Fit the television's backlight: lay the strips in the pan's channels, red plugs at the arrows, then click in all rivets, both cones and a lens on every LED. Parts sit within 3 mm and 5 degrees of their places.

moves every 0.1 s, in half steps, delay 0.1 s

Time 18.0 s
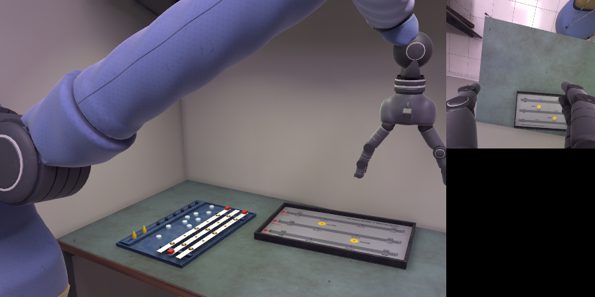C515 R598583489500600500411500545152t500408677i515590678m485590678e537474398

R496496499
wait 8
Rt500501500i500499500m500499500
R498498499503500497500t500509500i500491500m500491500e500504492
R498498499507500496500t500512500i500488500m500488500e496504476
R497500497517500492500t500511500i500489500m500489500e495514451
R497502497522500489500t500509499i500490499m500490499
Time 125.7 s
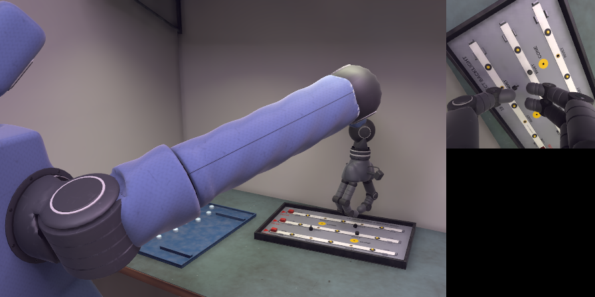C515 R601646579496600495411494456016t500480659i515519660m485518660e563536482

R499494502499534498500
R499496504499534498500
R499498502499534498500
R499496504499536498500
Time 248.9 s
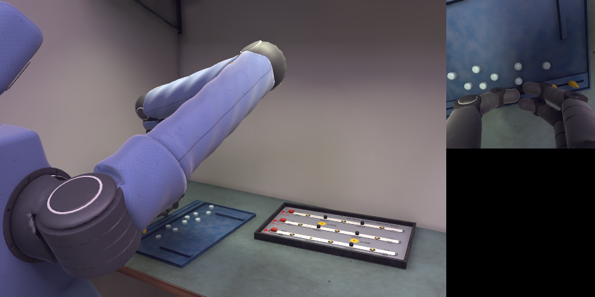C515 R451646595500600500422500438000t500487659i515513661m485506658e522524523

R598488475500520500500e567504446
R598494477498522499500e564508447
R596496477498522499500e560508448
R596498475500524500500e559510446
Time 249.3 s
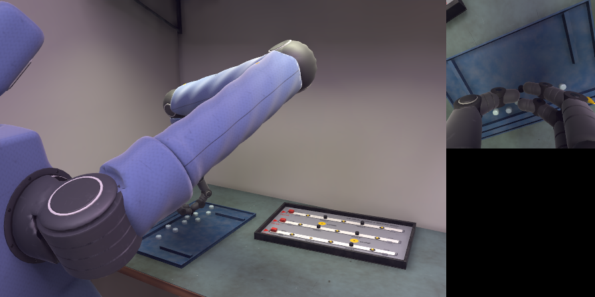C515 R473644590499600500413499450000t500487659i515513661m485506658e537524510

R596498475501524498500e555510445
R596498475499524498500e550512445
R596496477499524498500e548512447
R596496477501524498500t500505497i500491495e547512444
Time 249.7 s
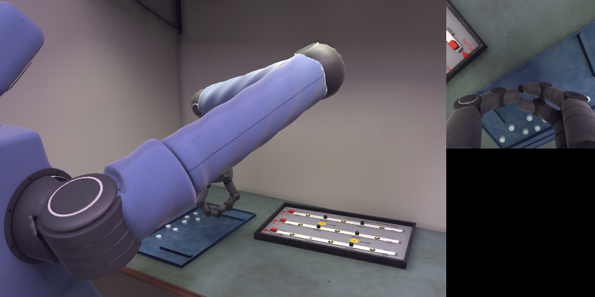C515 R495644584500600500406499467000t500487659i515513661m485506658e549525497

R596498475500524500500e545512444
R598498475500524500500e543514443
R598496477501522498500e537512448
R596498475499522498500e532512453
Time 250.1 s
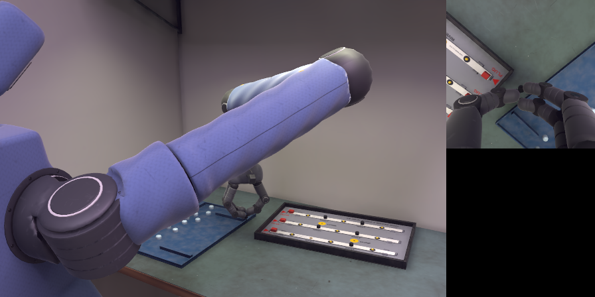C515 R514644579499600500401499483000t500487659i515513661m485506658e559527484

R594498476499524498500e529512454
R596496477501524498500e530516452
R596498475501522498500e527516454
R598500475500520500500e524514457
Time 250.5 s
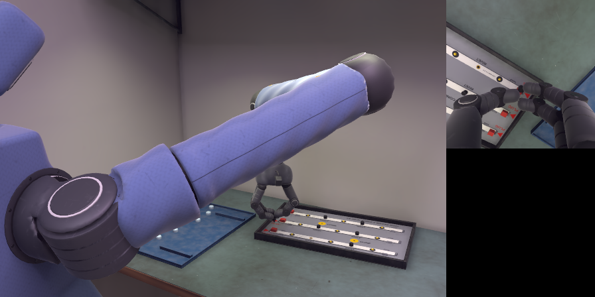C515 R539644573500600500400500503000t500487659i515513661m485506658e566530472

R593506478500516500500
R587512478499512498500
R567524483499508498500
R542532489501504498500
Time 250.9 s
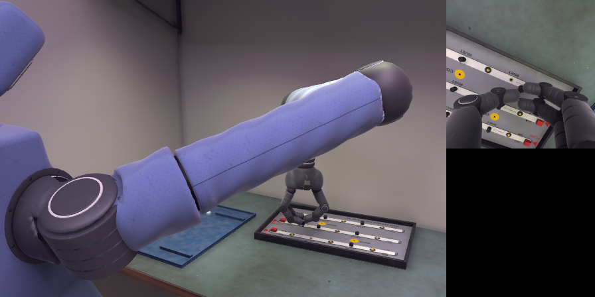C515 R559647568499600499401499514000t500487659i515513661m485506658e571533463

R521532493
R505522497
R496508499
R496500499
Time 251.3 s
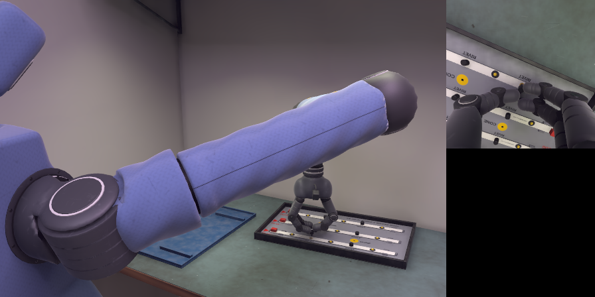C515 R564653567500600500401500515000t500487659i515513661m485506658e573537462

hold
hold
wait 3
R496502501
R494506500
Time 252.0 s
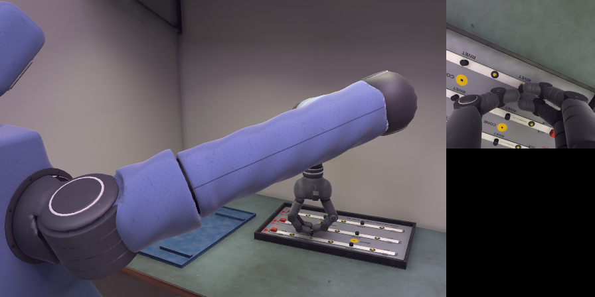C515 R564654567500600500401500515000t500487659i515513661m485506658e573537462

R496506499
R496502499
R498500499
hold
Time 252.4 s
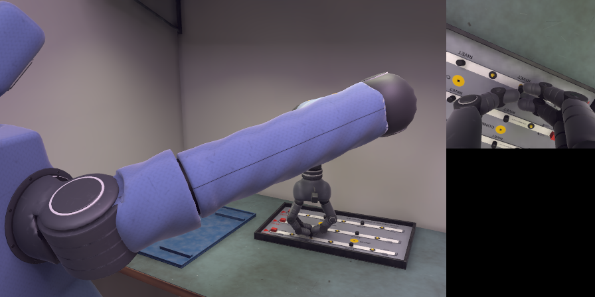C515 R563655567500600500401500515000t500487659i515513661m485506658e573538463

hold
R501500498t500507496i500489493m500498499
R502500499t500513492i500484490m500493496
Rt500520486i500479486m500488492
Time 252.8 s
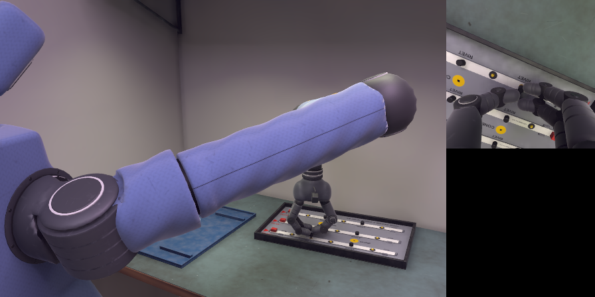C515 R563655567500600500401500515000t500487659i515513661m485506658e573538463

hold
Rt500521486i500478487m500492496
Rt500521485i500477487
hold
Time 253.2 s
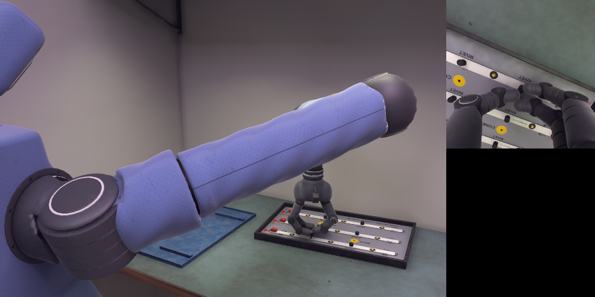C515 R564655567500600500401500515000t500487660i515513660m485500655e573538462

Rm500493495
hold
hold
R498502499e499500502
R496506499
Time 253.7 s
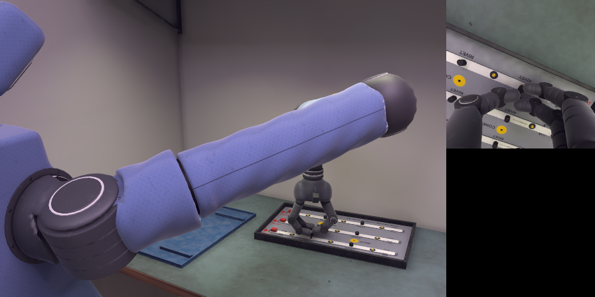C515 R564655567500600500401500515000t500488660i515513660m485499656e573538462

R496510499
R497512497
hold
hold
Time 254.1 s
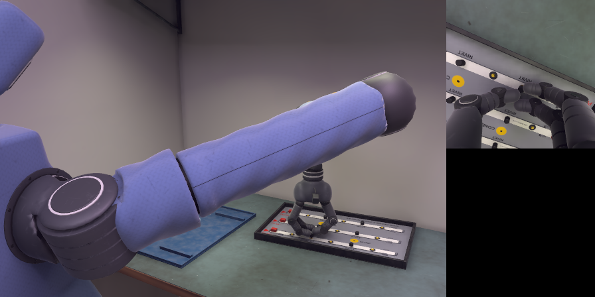C515 R564656567500600500401500515000t500488660i515514660m485499656e573538463

R498504499
R498500499
R496498499
hold
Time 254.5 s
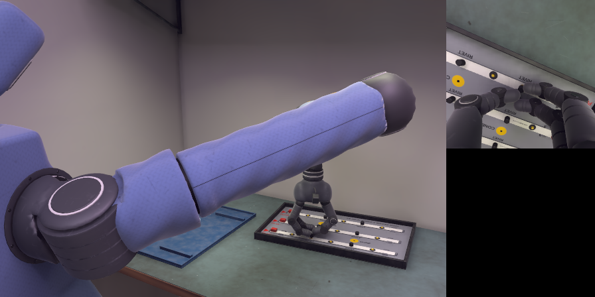C515 R564656567500600499401500515000t500488660i515513660m485499656e573538463

hold
Rt500522484
hold
hold
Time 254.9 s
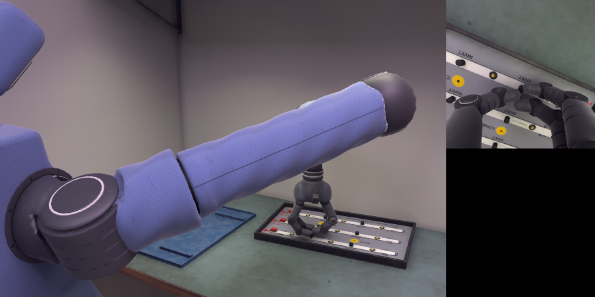C515 R564656567500600500401500515000t500488660i515514661m485499656e573538463

hold
Rt500512493i500487494m500496498
Rt500499500i500499500m500499500
Rt500498500i500501500m500501500
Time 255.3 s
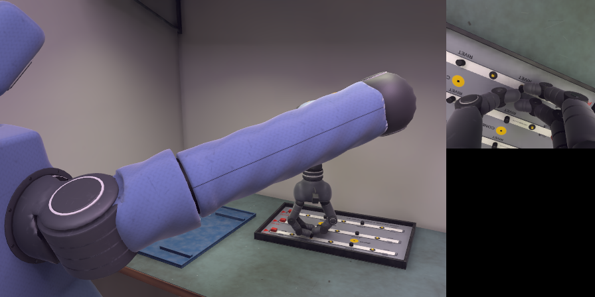C515 R564656567500600500401500515000t500488660i515514661m485499656e573538463

Rt500497500i500503500m500503500
R499498498t500496500i500505500m500504500
Rt500493499i500508499m500514502
Ri500504499m500515503
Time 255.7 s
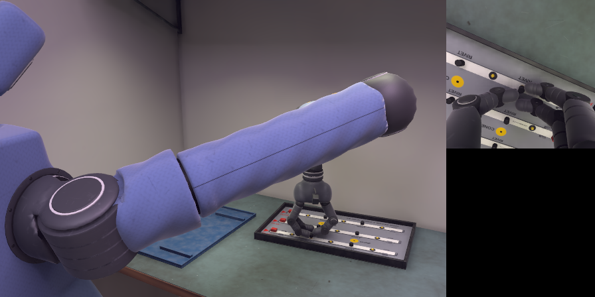C515 R564656567500600500401500515003t500484660i515517661m485502656e573538463

Rt500497498i500500499m500513503
Ri500498500
hold
Rm500502501
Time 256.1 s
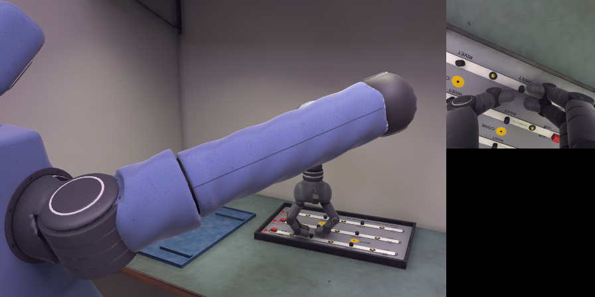C515 R564656567500600500401500515015t500480658i515518660m485517659e573538462

R498496499
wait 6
R496488499
R494482498
R485484496
R477490492
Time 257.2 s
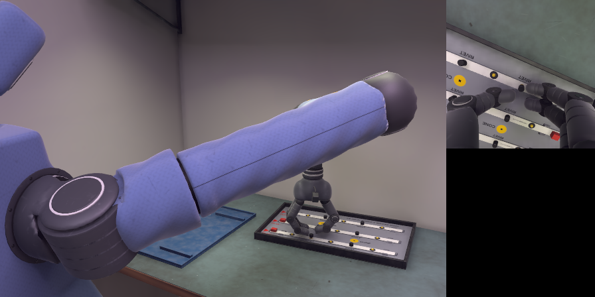C515 R564654567500600500401500515015t500480658i515518660m485518660e573537462

R479498492
R485504496
R492510498
R496512499
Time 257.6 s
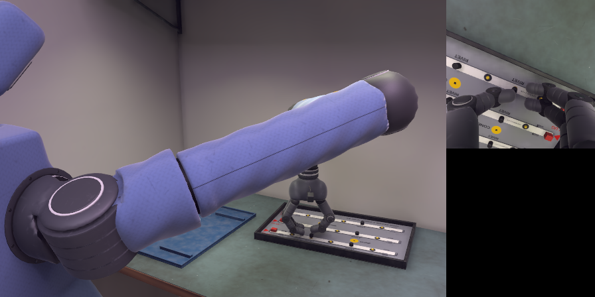C515 R560654566500600500401500515015t500480658i515518660m485518660e573537462

R499512498
R499518498t500499502
R499522498t500499503
R496526499
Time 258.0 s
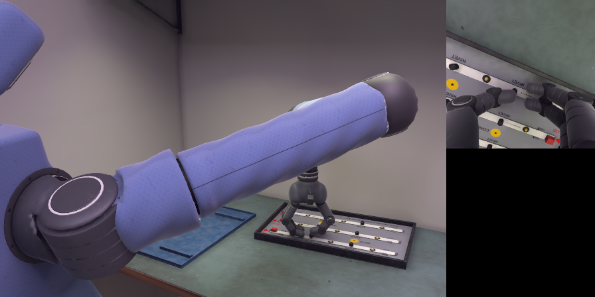C515 R560656566500600500401500515014t500482655i515518660m485518660e573538462

R498524499t500497506
R499526498e501512504
R497526497t500495509
Rt500493510
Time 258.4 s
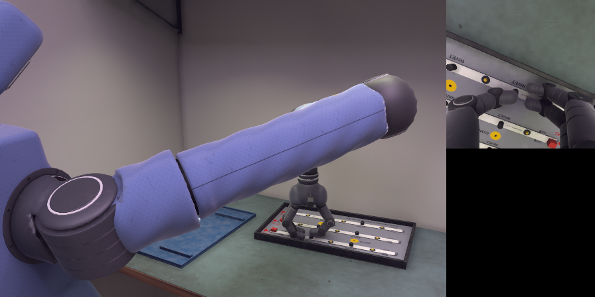C515 R561658566501600500401501515011t500485653i515518660m485518660e573539462

Rt500492511
Rt500491512
R494524498t500488513i500501500m500501500
R494512498t500487513
R496498499t500486514
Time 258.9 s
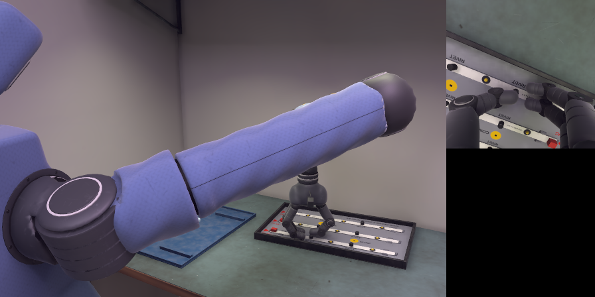C515 R561657566501600500401501515011t500485653i515518660m485518660e573538463

R497478497t500486512
R494458498t500487510
R471450500t500491505
R443452505500498500500t500504495e489474509
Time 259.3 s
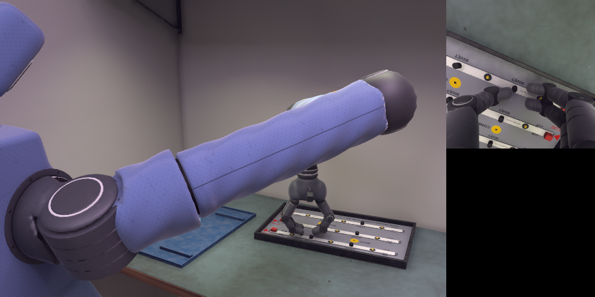C515 R560654566501600500401501515022t500474665i515519660m485519660e573537462

R416466510500494500500t500509492e485478525
R399480513500490500500t500509492e482486534
R392490514500488500500e474476543
R392494514499486502500t500502498e466464547
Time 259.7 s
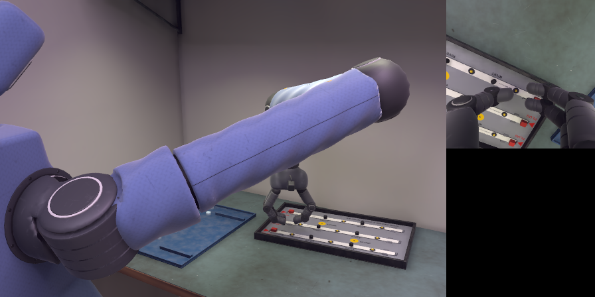C515 R543646568500600500401500511019t500477661i515519660m485519660e569531466

R392494514499486502500e466472549
R393498512500486500500e470490550
R392498514500484500500e471496552
R392498516499484502500e468496555
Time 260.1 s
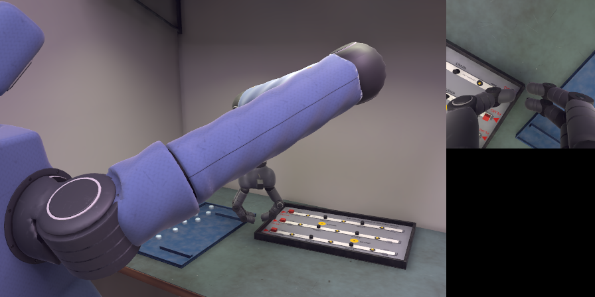C515 R520645571501600500400501500017t500479659i515519660m485519660e562524477

R392498514499484502500e466498555
R392498514499484502500e462498556
R392498514500484500500e459498559
R392498514500486500500e457498559
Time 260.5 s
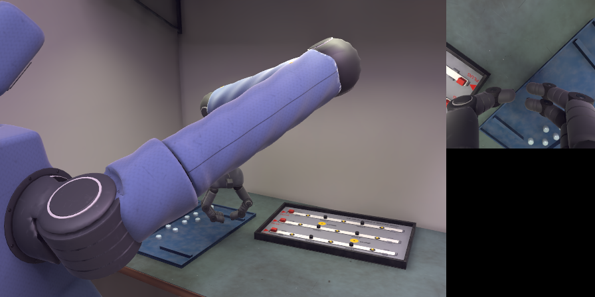C515 R496645575500600500401500488017t500479659i515519660m485519660e553522490

R390498513499484502500e452498559
R392498516499484502500e449500558
R394496516502484501500e447500558
R392498514502484501500e442502559
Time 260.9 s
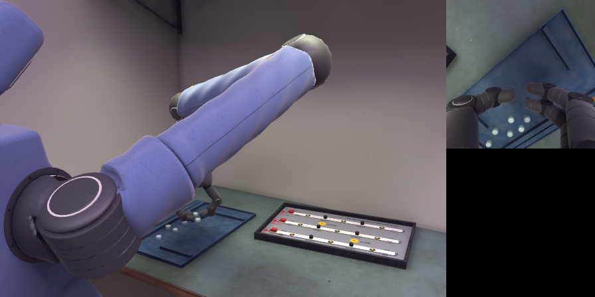C515 R473645579500600499403500476017t500479659i515519660m485519660e542521503

R392498514500486500500e438500558
R392500514499488502500e435504557
R394498514499490502500e438506553
R401502512500492500500e438508551
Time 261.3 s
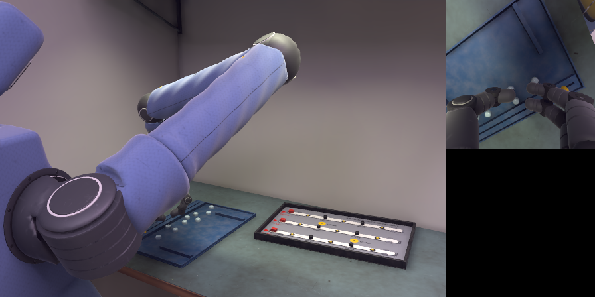C515 R449645582500600500406500466017t500479659i515519660m485519660e527520517

R423510510e451512541
R446516506e469518529
R475520501e489520518
R492520500e502518509
